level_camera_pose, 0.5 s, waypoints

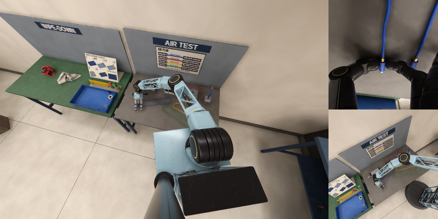R -310 1177 701, -20 98 -8, 13 -6 -99, 11, tips 0 -20 158, 30 123 158, 0 14 161, -30 122 160. Camera 1183, 0 89 45, 100 0 0
R422794425480598492513494401011t500500500i500500500m500500500r500500500

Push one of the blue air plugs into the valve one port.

R422785425480598491514494401000t500516490i500488510m500475483r500489509
